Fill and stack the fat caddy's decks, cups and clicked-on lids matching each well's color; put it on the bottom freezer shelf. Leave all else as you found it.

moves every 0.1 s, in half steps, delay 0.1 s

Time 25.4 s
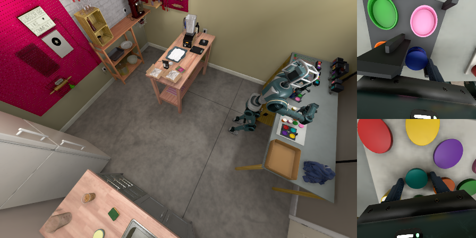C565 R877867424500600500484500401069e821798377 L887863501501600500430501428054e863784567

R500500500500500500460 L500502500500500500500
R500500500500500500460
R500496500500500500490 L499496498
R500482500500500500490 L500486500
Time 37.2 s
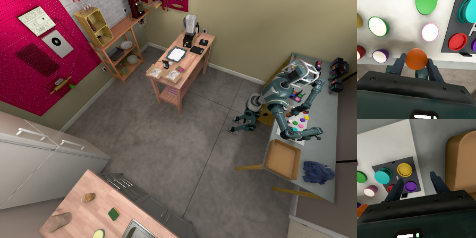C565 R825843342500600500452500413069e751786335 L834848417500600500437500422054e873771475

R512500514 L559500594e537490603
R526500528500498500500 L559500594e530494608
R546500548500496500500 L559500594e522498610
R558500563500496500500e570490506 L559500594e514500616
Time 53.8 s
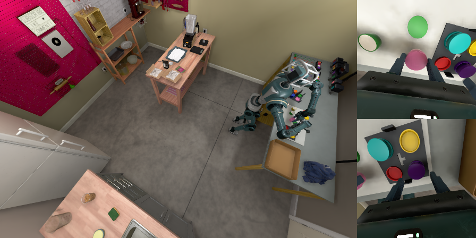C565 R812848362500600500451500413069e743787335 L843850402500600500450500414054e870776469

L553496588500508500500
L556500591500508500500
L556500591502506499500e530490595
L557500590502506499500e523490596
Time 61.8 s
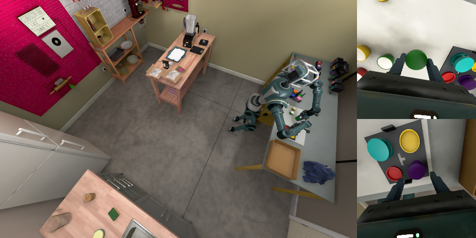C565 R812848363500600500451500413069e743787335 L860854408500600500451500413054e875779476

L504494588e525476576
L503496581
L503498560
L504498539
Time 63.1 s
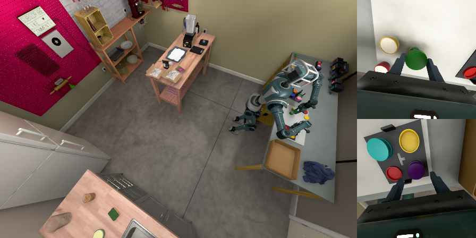C565 R812848362500600500451500413069e743787336 L861852429500600500451500413054e882774497

R474500478500506500500 L487500469500506500500 B499508514
R468500475500506500500 L485500463499506498500 B499509517
R466500471500506500500 L481498459499508498500 B499510519
R463500468500508500500 L480500454500508500500e486502452 B498511521
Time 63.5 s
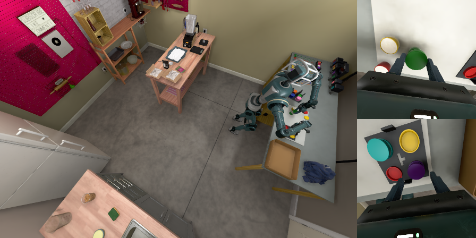C565 R812848362500600500451500413069e742788339 L861852429500600500451500413054e880775498

R462500467500510500500 L479500453500508500500e485500455 B498512522
R459500467500510500500 L479500453498508501500e484502453 B498512523
R460500465500508500500 L479500453498508501500 B498512523
R460500465500508500500 L480500451500508500500 B498512522
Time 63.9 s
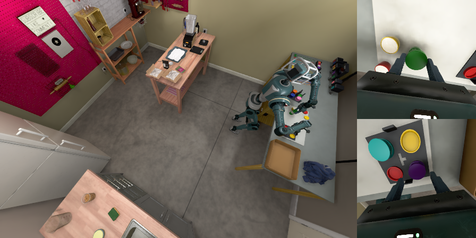C565 R813848363500600500451500413069e741789344 L861852430500600500452500412054e877775500

R462500467500508500500 L479500453500508500500 B499512521
R464500470500508500500 L481500456500508500500 B499511520
R470500473498506501500 L483500462500508500500 B498509518
R474500475498506501500 L484500466499506498500 B498508516
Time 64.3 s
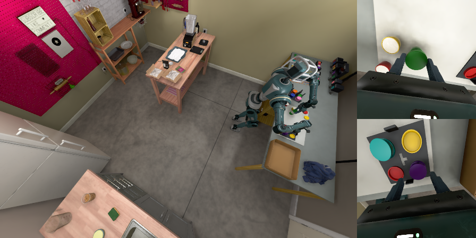C565 R813848363500600500452500412069e740789350 L862852430500600500452500412054e874777502

R476500478500506500500 L487500472499504498500 B499507513
R481500484 L492500478500504500500 B500506511
R489500491500502500500 L496500485 B500504507
R495500494 L498500491 B500502504
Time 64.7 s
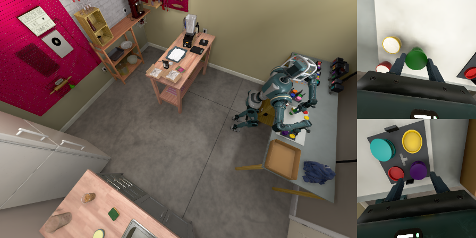C565 R813848364500600500452500412069e740789354 L862852431500600500452500412054e871779503

hold
hold
L500500500
hold
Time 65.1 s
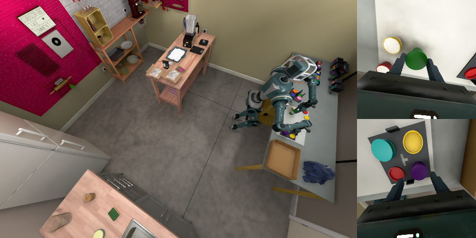C565 R814848364500600500453500412069e740789355 L862852431500600500453500412054e870779503

hold
L494512500
L489524499
L490528498
L497526500
L500524500
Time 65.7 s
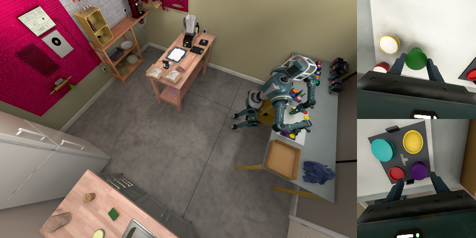C565 R814848364500600500453500412069e740789355 L860856431500600500453500412054e870781502

L500524500
L500524500
L500524500
L500526500
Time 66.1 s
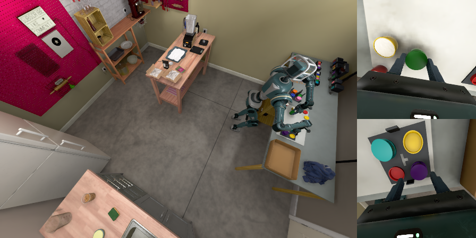C565 R814848364500600500453500412069e740789355 L861861431500600500453500412054e870784502

L500534500
L500536500
L501534502
L501518502
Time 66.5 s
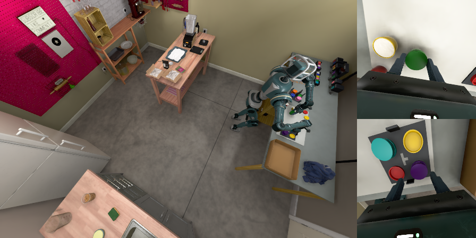C565 R813847364500600500453500412069e740789355 L861861431501600500453500412054e870785501

L501502502
L501484502e500482503
R504498502 L500462503
R517498511 L505440509500498500500
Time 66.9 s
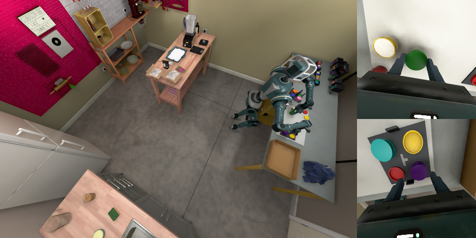C565 R814848364500600500453500412069e740790355 L861860431500600500453500412054e870784502

R536500522500498500500 L515434518500496500500
R562500537500496500500 L539452540500494500500
R581500550500494500500 L556478563
R593500558500494500500 L569496576500496500500e523490574
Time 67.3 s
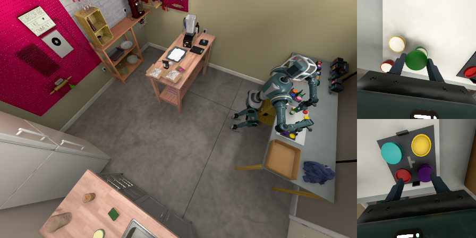C565 R821848368500600500454500411069e749789352 L864848435501600500455500411054e872777508

R596500558500494500500 L570500577500494500500
R596500558 L570500577500494500500
R596500558500496500500 L568500578500494500500
R596500558500494500500 L568502578
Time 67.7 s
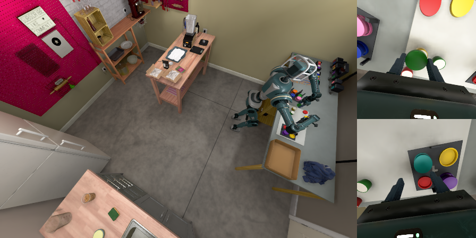C565 R841848380499600500457500410069e774789349 L879848451500600500458500409054e877776525

R594500556500494497500e608492526 L568502578501496502500e503498566
R594500556500494497500e605490535 L570500577500494500500
R597498557499494498500 L570498577500494500500
R596500558500494500500 L570500577502494499500
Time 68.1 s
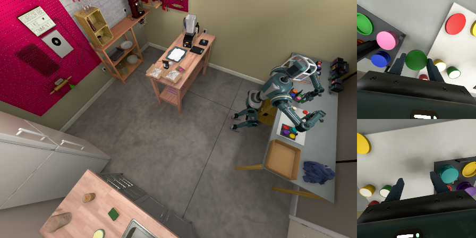C565 R862848392500600500461500408069e798787355 L893848468500600500462500408054e878776540

R596502558500494500500 L570502577502494499500
R594502556500494497500 L567502577500494500500
R593506555500494497500 L564502579500494500500e490500547
R587524550499494498500 L553504581
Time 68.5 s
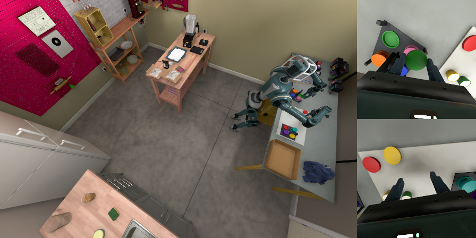C565 R882848404499600500465500406069e819788367 L908848485500600500466500406054e877778551

R576540543 L539506577500496500500
R554542530499496498500 L523508562
R534532519 L512504542
R515518506 L502502522
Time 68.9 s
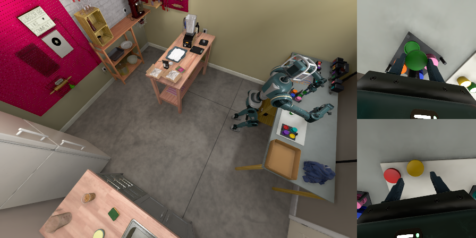C565 R898854414499600499468499405069e832792381 L917849501499600500468500405054e874779561

R506506500502500499500
L500500500
hold
hold
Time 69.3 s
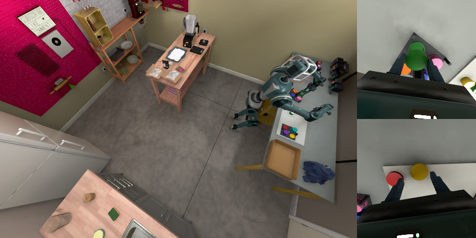C565 R900857414500600500468500405069e833793383 L917850504500600500468500405054e874779563

hold
R498514494
R495528488
R495536488
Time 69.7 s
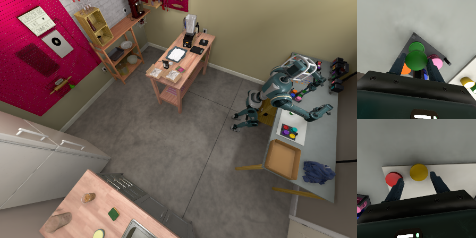C565 R900859414500600500468500405069e833793383 L917850504500600500468500405054e874779563

R498534494
R499532498
R499528498
R500516500
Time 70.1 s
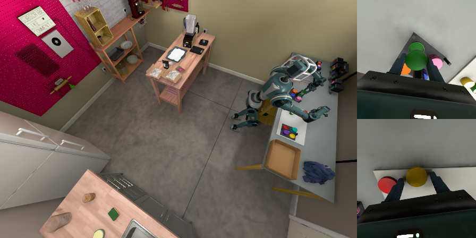C565 R899866412500600500468500405069e833797382 L917850504500600500468500405054e874779563

hold
hold
R500500500500500500460
R500500500500500500460
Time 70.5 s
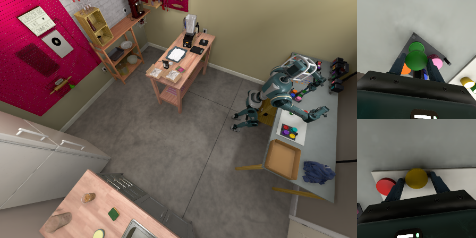C565 R899867412500600500468500405068e833798383 L917850504500600500468500405054e874779563

R500500500500500500460
R500500500500500500460
R500496500500500500490
R500480500500500500490
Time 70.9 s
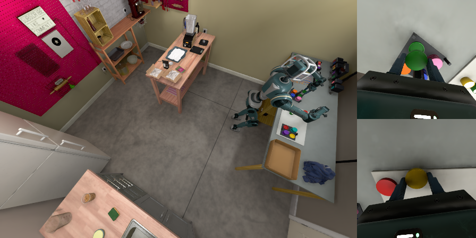C565 R899867412500600500468500405054e833798383 L917850503500600500468500405054e874779563

R498460501500500500490
R489442512
R478438529
R458456556
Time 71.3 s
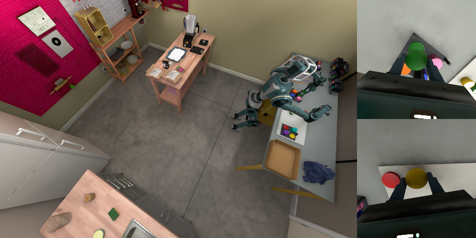C565 R898858414500600500468500405054e832794381 L917850503500600500468500405054e874779563

R444480576
R435494584
R433496588
R437496584e510490512
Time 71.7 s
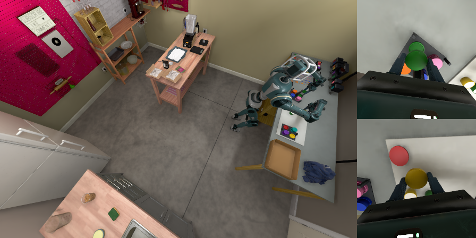C565 R886853430500600499468500405054e831791380 L917850504500600500468500405054e874779563

R442496577 Le498496501
R454496560
R470496539
R484502519
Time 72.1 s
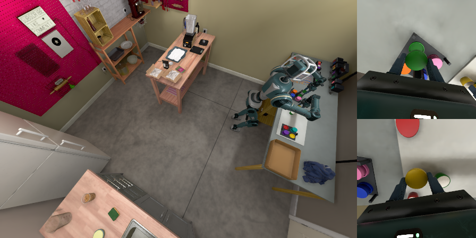C565 R875852445500600499468500405054e834789383 L917849504500600500468500405054e874779563

hold
hold
hold
R496504498
R491510495
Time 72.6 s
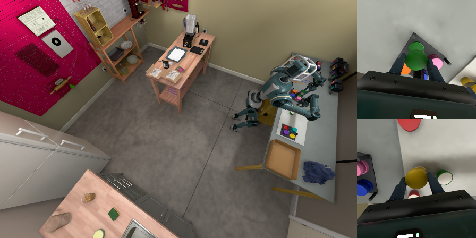C565 R874852446500600500468500405054e834789384 L917850503500600500468500405054e874779563

R485514494
R485514494
R489518496
R496524498
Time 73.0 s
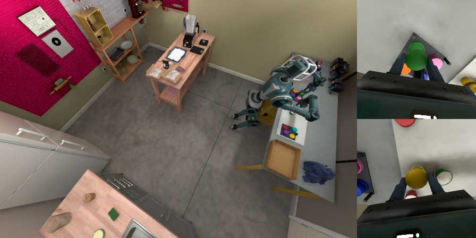C565 R871855445500600500468500405054e833790382 L917850503500600500468500405054e874779563

R500526500
R500526500
R500524500
R500524500
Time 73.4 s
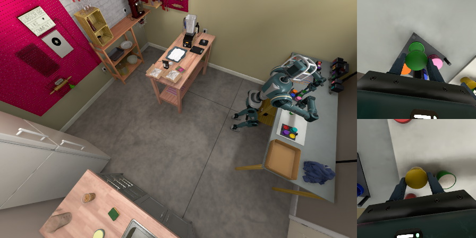C565 R871860445500600500468500405054e833793382 L917850504500600500468500405054e874779563

R500530500
R500538500
R500540500
R500536500
